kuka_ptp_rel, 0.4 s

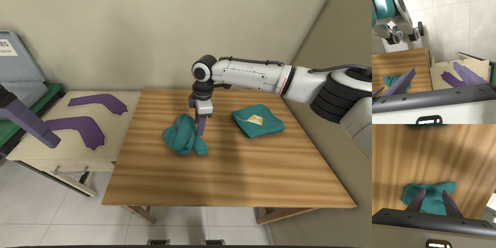R joints 87 14 -96 72 89 -83 -38, 530 -55 89, 0 0 -100, -99 -11 0, 55. L joints -1 112 21 122 119 -94 38, 317 358 292, 0 0 -100, 0 100 0, 128. Torso joints 335. Base. Head 0 49. Camera 148 0 541, 66 0 -75, 0 -100 0

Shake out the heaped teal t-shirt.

R: PTP_REL {A1 -2.27, A2 -0.73, A3 -0.60, A4 -2.21, A5 -1.17, A6 1.60, A7 -6.14}
